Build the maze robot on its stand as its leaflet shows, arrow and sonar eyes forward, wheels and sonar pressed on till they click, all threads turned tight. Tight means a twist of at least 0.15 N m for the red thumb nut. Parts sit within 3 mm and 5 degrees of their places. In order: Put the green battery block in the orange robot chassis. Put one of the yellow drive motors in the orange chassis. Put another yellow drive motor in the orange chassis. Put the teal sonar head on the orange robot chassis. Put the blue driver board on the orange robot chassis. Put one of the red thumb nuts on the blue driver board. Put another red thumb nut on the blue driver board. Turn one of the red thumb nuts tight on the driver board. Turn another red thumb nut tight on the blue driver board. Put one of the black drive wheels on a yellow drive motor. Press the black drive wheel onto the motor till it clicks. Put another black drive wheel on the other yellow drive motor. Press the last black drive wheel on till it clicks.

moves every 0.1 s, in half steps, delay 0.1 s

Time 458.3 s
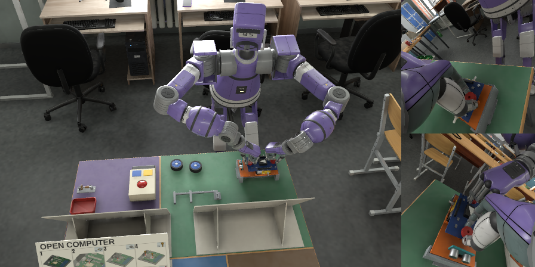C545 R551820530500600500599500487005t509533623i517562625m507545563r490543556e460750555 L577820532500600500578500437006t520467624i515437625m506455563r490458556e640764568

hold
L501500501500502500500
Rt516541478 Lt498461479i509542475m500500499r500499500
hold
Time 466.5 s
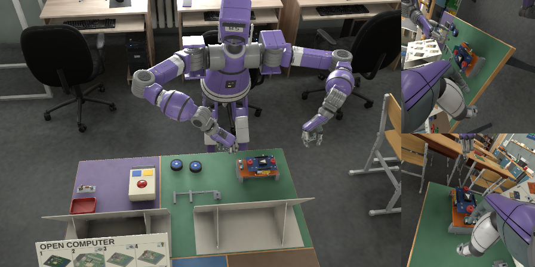C545 R521812539511599512591495459040t515509625i515585625m506543574r490540566e432749579 L618802540516587453599484504017t515476624i515431625m507457574r490460566e659756629

R385514471531526477500e444536562
R388516471532526479500e460528548
R390524472532526482500e473526535
R401538475534524483500
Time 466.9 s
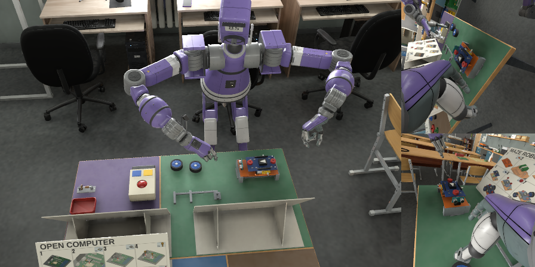C545 R498816533529591530581493441047t515504624i515589625m506543574r490540566e422756590 L618802540516587454599484504017t515476624i515431625m507457574r490460566e659756629

R408546476532522484500
R428552482530518487500
R448546487523514491500
R473526493513506496500
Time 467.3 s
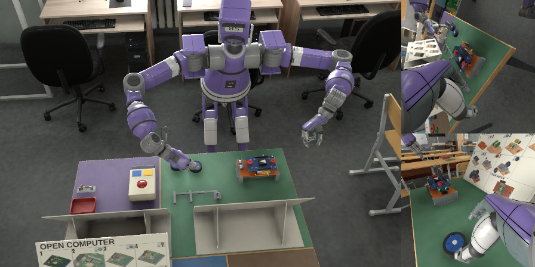C545 R483825530543580542571499430047t515504624i515589625m506543574r490540566e422763590 L618802540516587453599484504017t515476624i515431625m507457574r490460566e659756629

hold
hold
hold
hold
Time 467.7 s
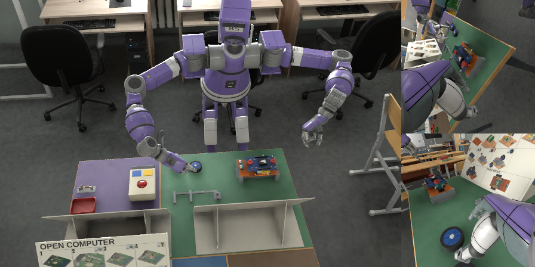C545 R482826530543579544571500430047t515504624i515589625m506543574r490540566e423763590 L618802540516587453599484504017t515476624i515431625m507457574r490460566e659756629

R507510504
R514518511
R520526520
R521528521
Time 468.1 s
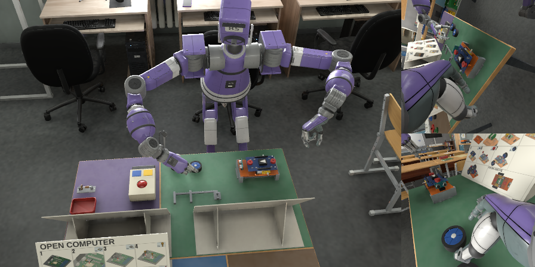C545 R484829532543579544571500430047t515504624i515589625m506543574r490540566e423764590 L618802540516587453599484504017t515476624i515431625m507457574r490460566e659756629

R521530521
R521528521
R517520517e499500504
R513516513e500498500
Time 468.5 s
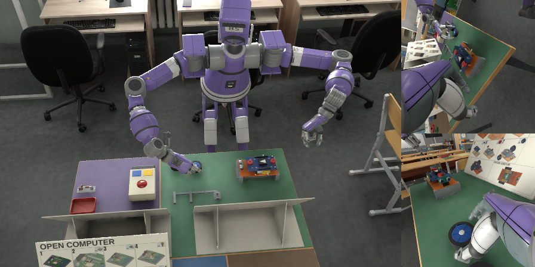C545 R489835536543579544571500430047t515504624i515589625m506543574r490540566e423766591 L618802540516587453599484504017t515476624i515431625m507457574r490460566e659756629

R506508506
R503504503
hold
hold
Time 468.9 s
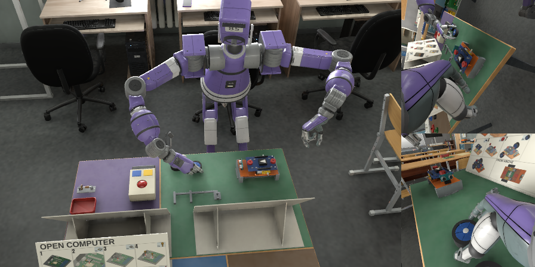C545 R489835537543579544571500430047t515504624i515589625m506543574r490540566e423766591 L618802540516587453599484504017t515476624i515431625m507457574r490460566e659756629

R500500500t500503500i500497500
Rt500508500i500492500
Rt500512500i500488500
Rt500506500i500494500
Rt501506500i501493500m500500499r500500499
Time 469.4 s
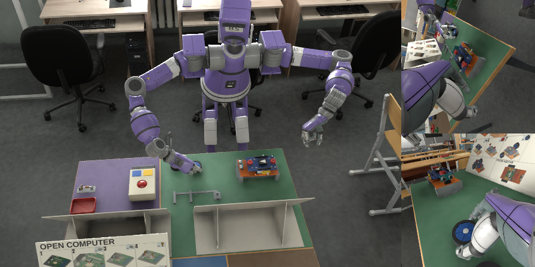C545 R489835537543579544571500430035t515512625i515581625m506543574r490540566e423766591 L618802540516587453599484504017t515476624i515431625m507457574r490460566e659756629

Rt501518498i502482498m500500497r500500497
Rt502529494i503471494
Rt502531493i503471493m500500497r500500497
Rt503533492i504468491m500500497r500500497
Ri504467491m500500497
Rm500500497r500500497
